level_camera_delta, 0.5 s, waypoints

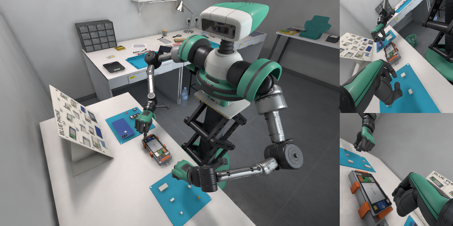R -122 659 571, -13 82 -56, -19 -58 -79, 0, tips 21 44 80, 18 47 124, 6 44 74, -10 40 66, -22 39 60. L 73 666 348, -1 100 5, 58 4 -81, 6, tips 18 -32 106, 18 -62 108, 6 -44 74, -10 -40 66, -22 -39 60. Base. Camera 1527, 1 66 76, 100 -2 0

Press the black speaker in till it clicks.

R500500500t500500500i500501501m500500500r500500500l500500500 L559512434500499501501t500500500i500500499m500500500r500500500l500500500 B500500500
